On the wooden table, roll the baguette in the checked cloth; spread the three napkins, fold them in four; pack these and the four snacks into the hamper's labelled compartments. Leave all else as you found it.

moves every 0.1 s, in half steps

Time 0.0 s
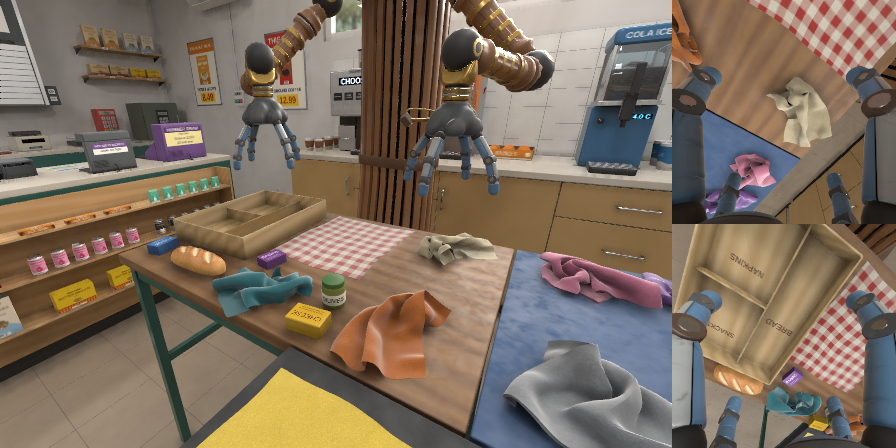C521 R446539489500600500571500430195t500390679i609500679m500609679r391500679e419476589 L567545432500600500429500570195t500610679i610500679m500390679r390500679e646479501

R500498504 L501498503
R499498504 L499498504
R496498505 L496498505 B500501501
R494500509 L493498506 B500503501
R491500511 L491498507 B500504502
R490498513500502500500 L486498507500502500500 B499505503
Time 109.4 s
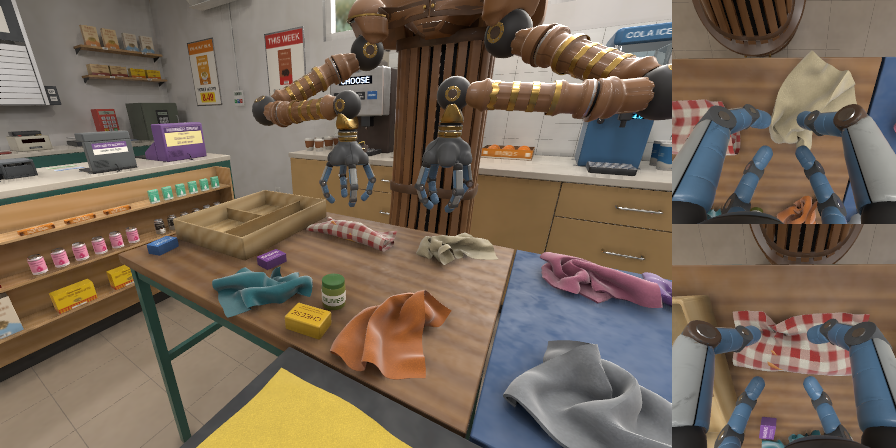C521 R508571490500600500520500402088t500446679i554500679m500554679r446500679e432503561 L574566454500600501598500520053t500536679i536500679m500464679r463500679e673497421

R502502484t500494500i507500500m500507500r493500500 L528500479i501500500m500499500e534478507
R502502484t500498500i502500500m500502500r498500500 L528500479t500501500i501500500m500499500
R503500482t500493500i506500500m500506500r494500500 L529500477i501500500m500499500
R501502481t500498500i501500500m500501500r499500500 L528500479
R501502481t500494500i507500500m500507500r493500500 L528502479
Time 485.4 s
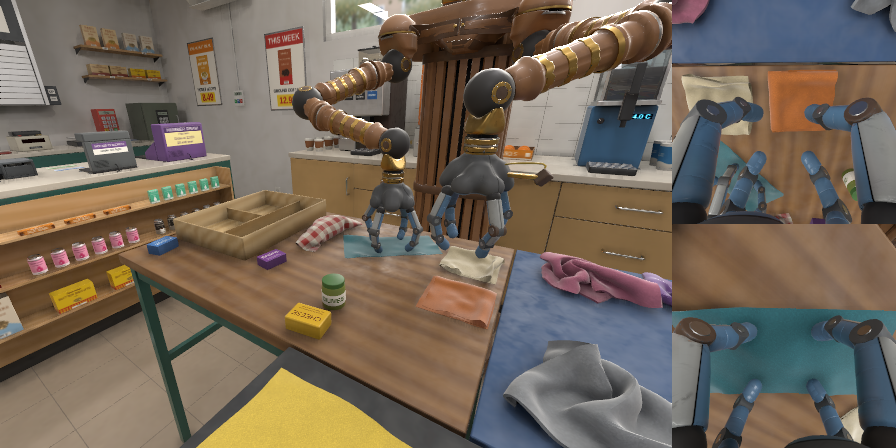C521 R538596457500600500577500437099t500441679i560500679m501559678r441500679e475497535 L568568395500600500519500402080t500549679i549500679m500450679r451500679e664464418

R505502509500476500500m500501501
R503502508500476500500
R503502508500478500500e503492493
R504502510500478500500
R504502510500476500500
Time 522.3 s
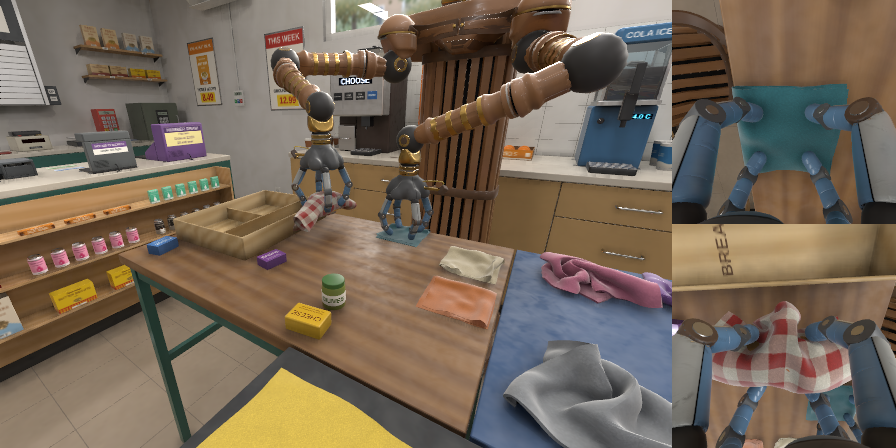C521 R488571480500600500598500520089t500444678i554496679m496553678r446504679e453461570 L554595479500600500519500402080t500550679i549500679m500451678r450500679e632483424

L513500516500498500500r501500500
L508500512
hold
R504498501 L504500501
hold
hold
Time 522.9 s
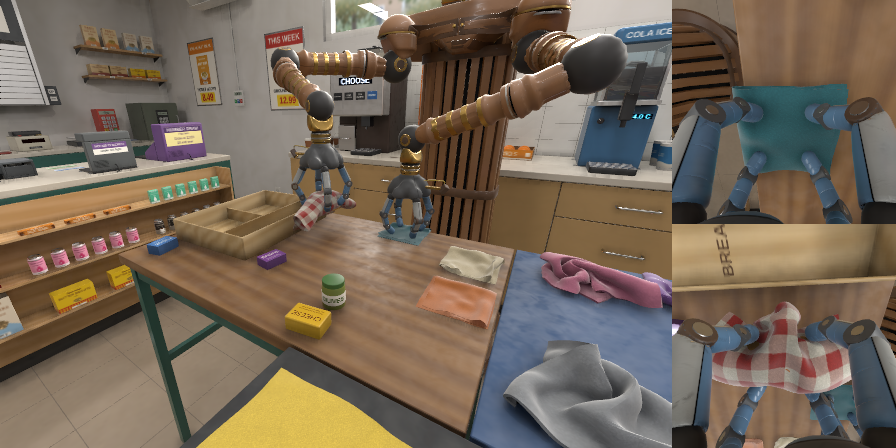C521 R488571480500600500598500520089t500444678i554496679m496553678r446504679e453461570 L556595481500600500520500402080t500550679i549500679m500451678r451500679e632484424

Li501501501r500499500
hold
hold
Li501500500
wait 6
R497496501 L505500504
R491496501
R481496503 L506500507r499500500
R473496504 L508498507
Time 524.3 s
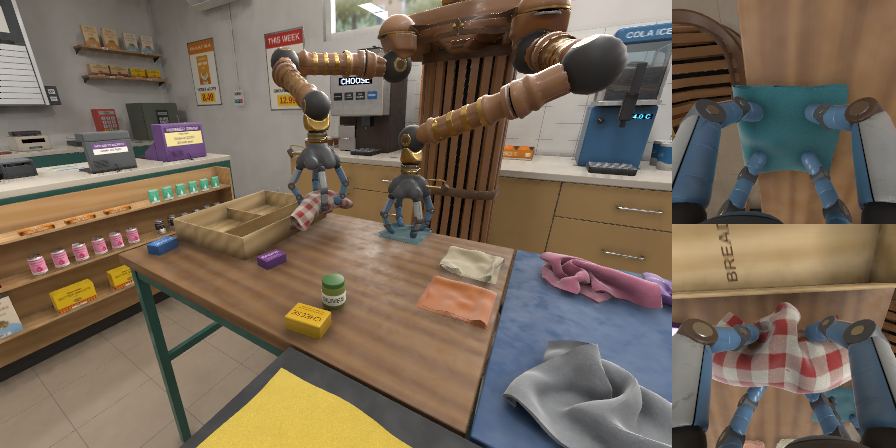C521 R485571480500600500598500520089t500444678i554496679m496553678r446504679e453461571 L556595482500600500520500402080t500550679i550500679m500451678r450500679e632484424

R464496505500498500500 L505488504
R459496505e497502512 L504476500
R458496507e497500512 L506466491500502500500i499500500
R458496507e497502512 L511462478
R460496508e497504512 L520464461500502500500r501500500
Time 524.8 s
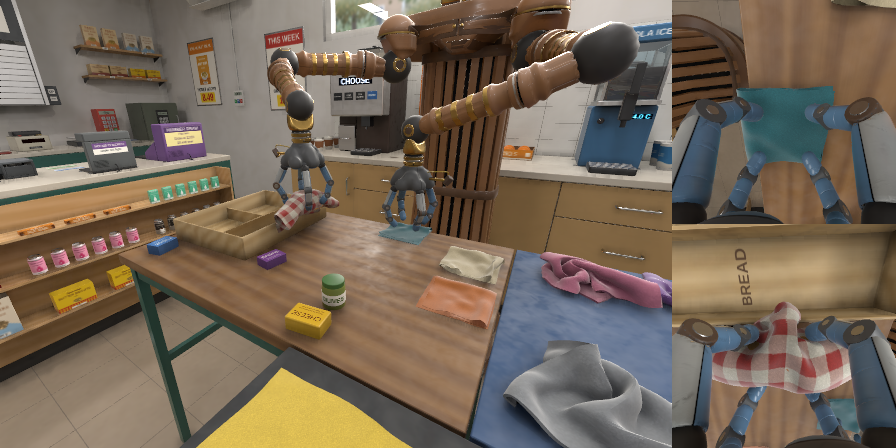C521 R472570482500600500598500521089t500444678i554496679m496553678r446504679e452460576 L558588479500600499519499402080t500550679i549500679m500450678r450500679e635479423

R460498508499498502500e498500510 L529470445
R460498508 L532480435502502501500
R460498510 L534492432502504501500
R456500513500500500500 L539498425e559478492
R455502514500498500500 L545500419498502499500
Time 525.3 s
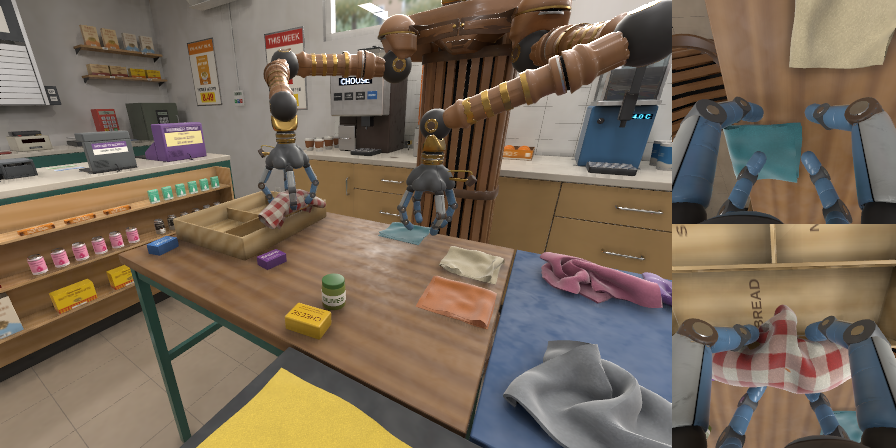C521 R460571484500600500598500522089t500444678i554496679m496553678r446504679e451461581 L567584459500600500516500401080t500550679i549500679m500450678r451500679e651472419

R458504513 L549498416498502499500
R465504512 L551500415500502500500i501500500
R475504509 L550498414500502500500e560484500
R486506507e500504496 L547498420500502500500e553484502
R491510507 L540498432500504500500e544488503
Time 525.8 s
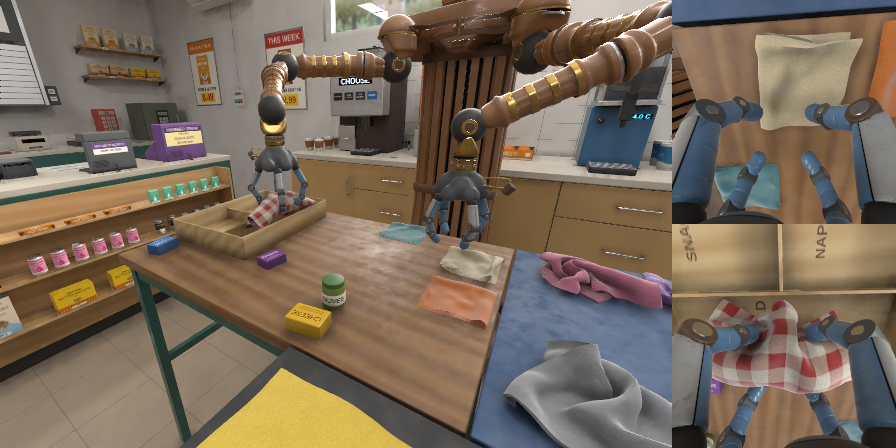C521 R452573487500600500597500523089t500444678i554496679m496553678r446504679e450462584 L580584436500600501514501401080t500550679i550500679m500450678r451500679e670466419

R495512507 L534500442e533492503
R498514506 L528508453e523502503
R499514502 L522516461e510510502
R500510500 L516526472e502516501
R502506501500498500500 L512532481
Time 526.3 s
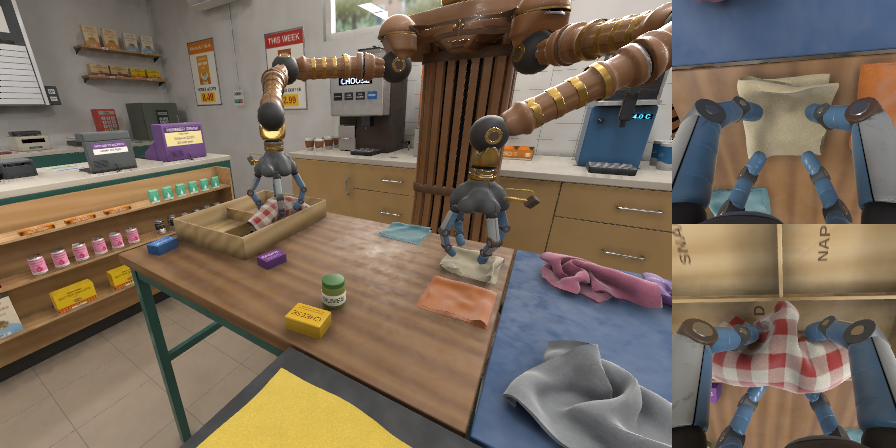C521 R451577487500600500597500523089t500444678i554496679m496553678r446504679e450465584 L585588425500600501513501401080t500550679i550500679m500450678r451500679e676467419

L508528490
L503522499
L501518503
R501498503 L501514503
L502510501
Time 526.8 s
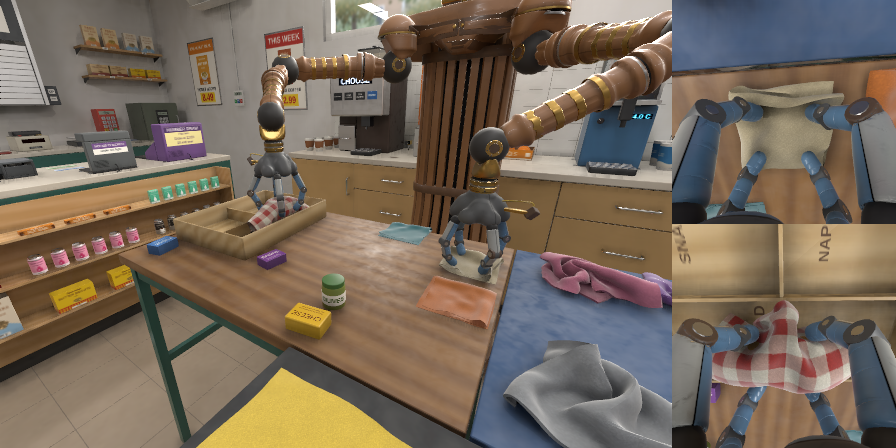C521 R451577488500600500597500523089t500444678i554496679m496553678r446504679e450465584 L586595424500600501513500401080t500550679i550500679m500450678r451500679e676471420

hold
L501502503
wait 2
Lm500500501
Lr499500500
Lt500499500
R501498503
R499500504
R497504503 Lm500499500
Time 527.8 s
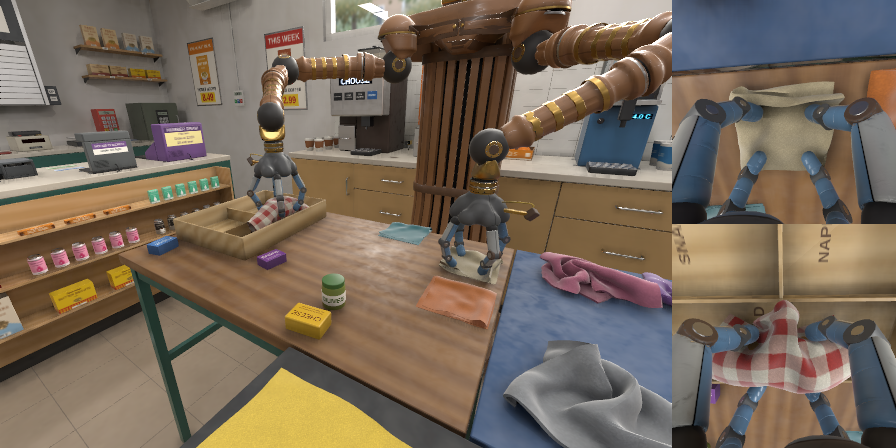C521 R451578488500600500597500523089t500444678i554496679m496553678r446504679e450465584 L586595424500600500513500401079t500549679i550500679m500451679r450500679e676472420

R496506505
R495506507
R493508506
R493510506
R495510507 Lt500501500m500499500
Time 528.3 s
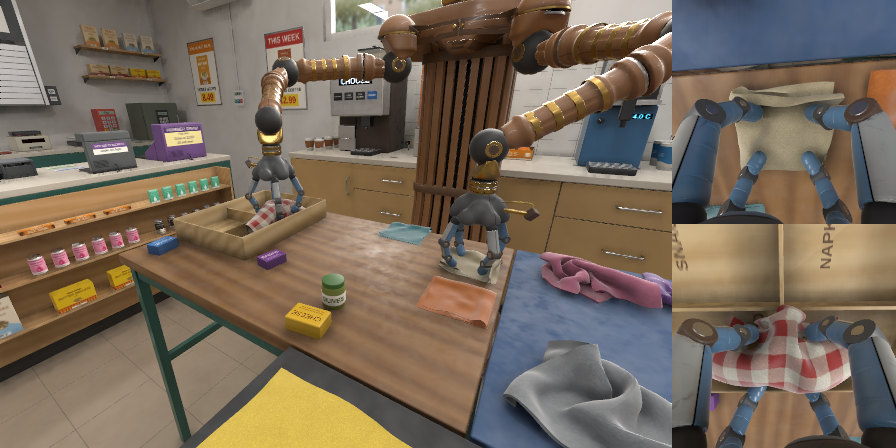C521 R448580489500600500597500523089t500444678i554496679m496553678r446504679e450467585 L586595424500600500513500401079t500549679i550500679m500451679r450500679e676472420

R497508507 Lr499501501
R495508507
R496508505 Li500499500
R497506503
R499502504 Lr499500500
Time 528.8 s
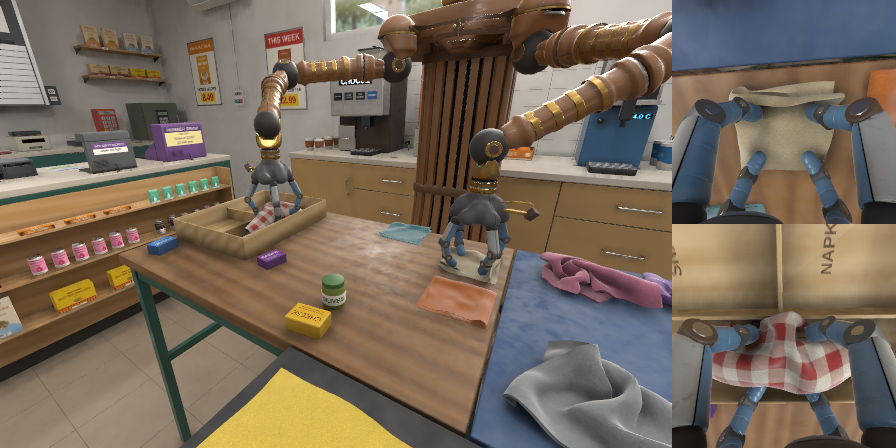C521 R447583490500600500597500523089t500444678i554496679m496553678r446504679e450469586 L586595424500600500513500401080t500550679i550499679m500451679r451500679e676472420

R499500502r511496497
Rt500505499i493504498m504495499r507496498 Lm500499500
R502498501t500499500i501504499m504502500r499496499 Li500501500
Rt500498501i504504500m504505501r496496500
Rt500498500i505505500m504506500r496495500
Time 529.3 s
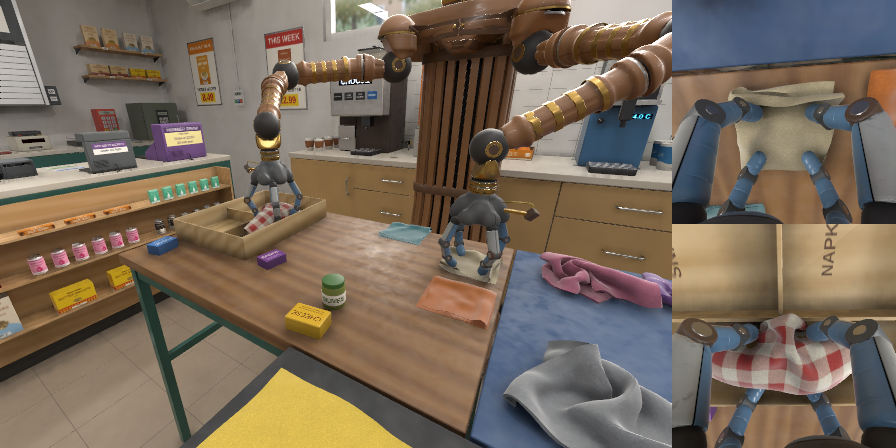C521 R447584490500600500597500523093t500443679i556498679m498555679r444503679e450470586 L586595424500600500513500401080t500550679i550500679m500450679r451500679e676472420

Rt500499500m503505500r497496500 Lt500499500
Rt500497500i504501500m501504500r497499500
Rt500498500i502500500m500502500
Rt500497500i503499500m499503500r497501500 Lm500499501
L502500501
Rt500498500i502500500 Lr498500500
hold
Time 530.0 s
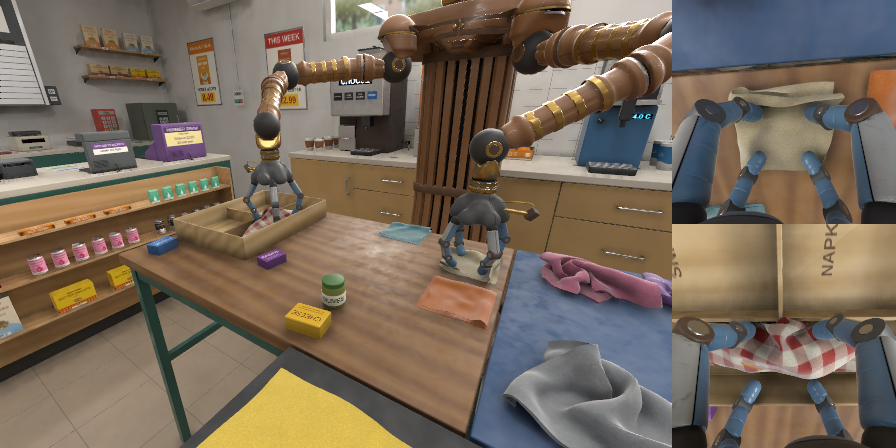C521 R447584490500600500597500523105t500437679i562500679m500562678r438500679e450470586 L586595424500600500513500401079t500549679i550500679m500450679r450500679e676472420

Rt500497500i503500500m500502500r497500500 Lt500501500
Rt500498500
Lm500499500
Rt500499500 Li500501501
Rt500497500i502500500m500502500r498500500 Lr500500501
hold
Rt500496500
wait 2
R501496503t500496500 Li501500500
R501492503t500497500i500500501 Li501500499r500500499
R500484500 Lm500499500
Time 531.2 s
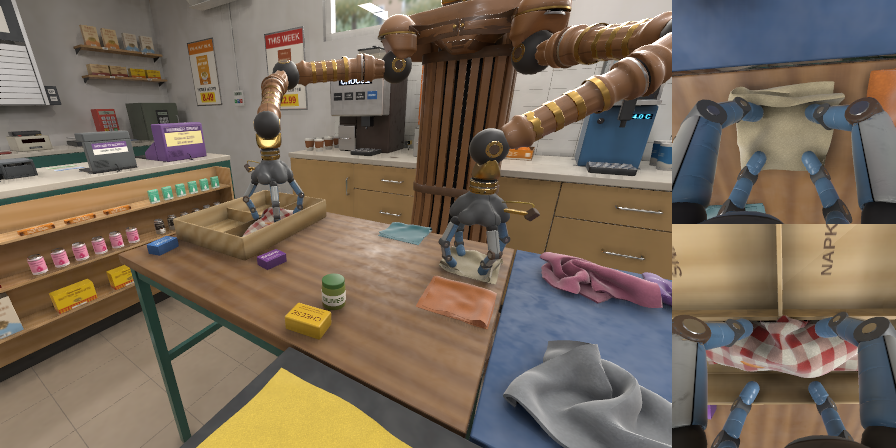C521 R447583490500600500597500524112t500433678i566500679m500565678r435500678e450469586 L586595424500600500513500401080t500550679i549500679m500450679r450500679e676472420

R502476501t500501500i498500500m500499500r501500500e500484494
R506468502t500504500i494500499m500494500r506500500
R510462502t500502500i498500499m500498500r502500500
R530456501t500502500i497500500m500498500r503500500
R548452498t500507499i490500499m500491499r509500499
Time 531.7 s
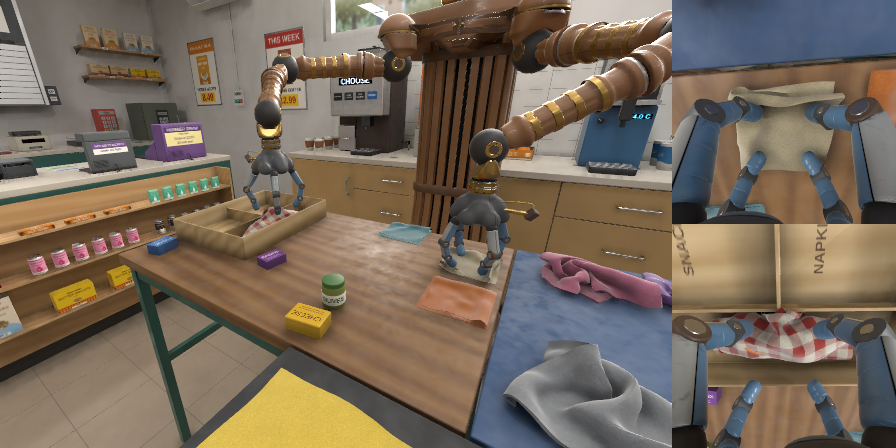C521 R449574490500600500597500523107t500435679i562500678m500562678r438500679e450463588 L586595424500600500513500401080t500550679i550500678m500450679r450500678e676472420

R561464499497500501500t500501500i499500500m500499500r501500500e501476492 Lr500500501
R566482501t500506500i493500499m500492499r508500499e501486492 Li500500501
R573494501495502502500t500499501i505500501m500505501r495500501e501494492
R578500499494502504500i504500501m500504501r496500501e502498486
R584500501494500504500r495500501e502500486
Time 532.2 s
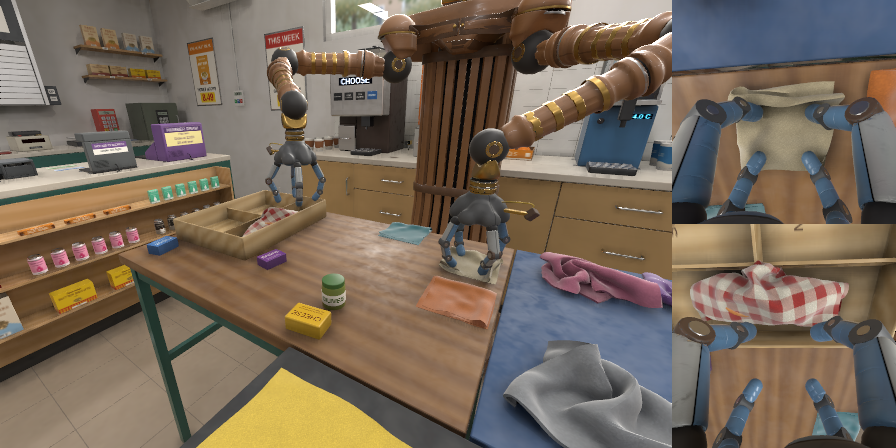C521 R468570490497600496597504522101t500439679i560500679m500560679r440500679e450458587 L586595424500600500513500401080t500550679i550500679m500450679r450500679e676472420

R590498502492500503500e502504484
R594498501492502503500e502508479
R598498503492502503500t500501500i499500500m500499500r501500500e505508467
R600502503494500504500
R602502504494500504500 Lm499500500
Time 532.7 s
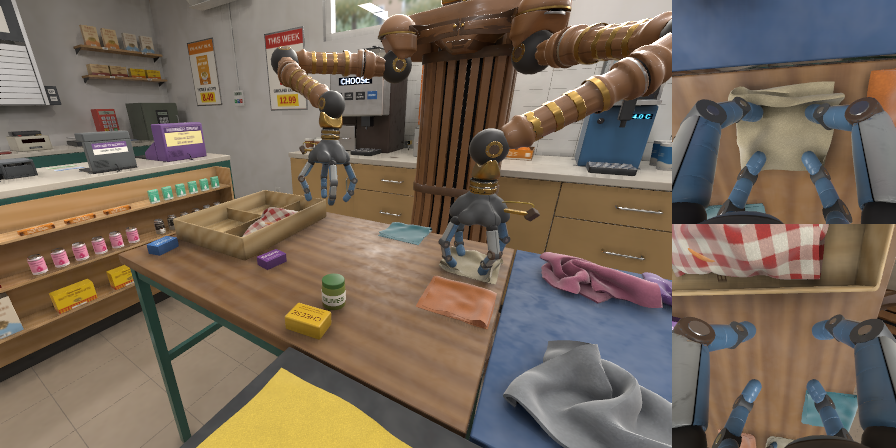C521 R494570489492599489597510521102t500439679i561500679m500561679r439500679e451459580 L586595424500600500513500401080t500550679i550500679m500450679r450500679e676472420

R602500504492500503500 Li500500499m500501500
R602502504493502501500t500501500
R601502506494502504500e515526437
R598502507494500504500e519524432
R596502508494500504500 Lm500499500
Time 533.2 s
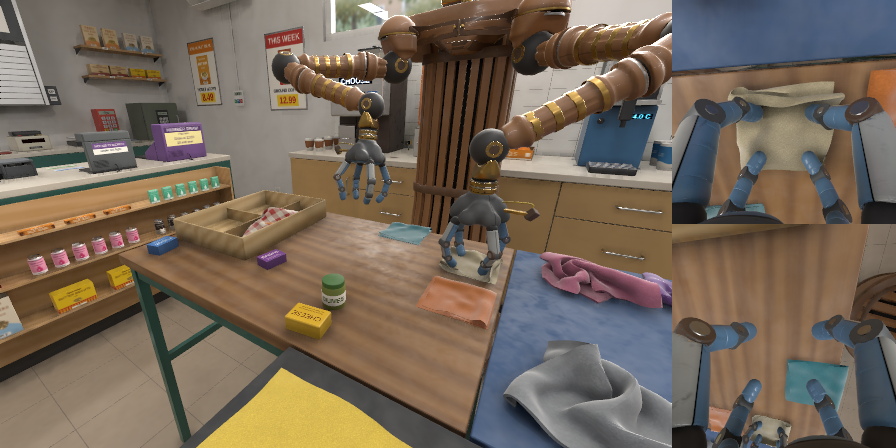C521 R521570490488598482597515519101t500440679i560500679m500560679r440500679e454466565 L586595424500600500513500401079t500550679i549500678m500451679r450500679e676472420

R593502509491500505500
R596508513489500506500 Lr500500499
R600514514486500507500
R604522516486500509500 Lt500499500
R601530517486500509500
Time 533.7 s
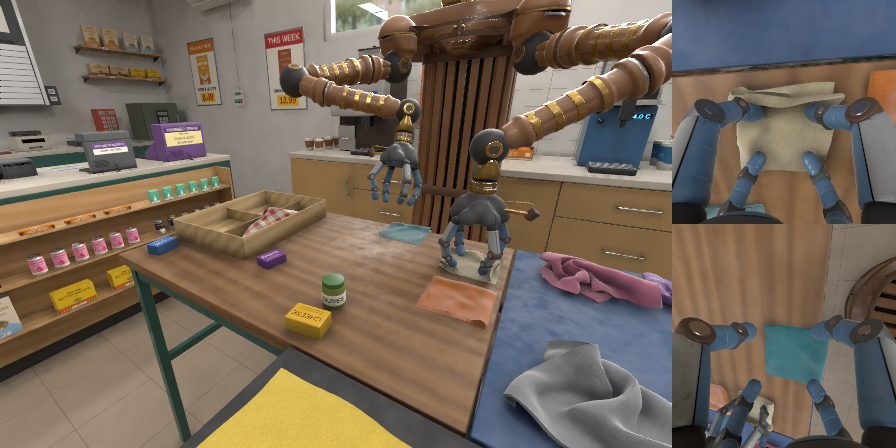C521 R545573492482595473596522516101t500440679i560500679m500560679r440500679e466480542 L586595424500600500513500401080t500550679i549500678m500450679r450500678e676472420

R590534517486500509500
R573538516486500509500 Li500500501r500500501
R547542512487500510500 Lt500501501
R520544508488498508500
R507548505489498506500 Li501500500
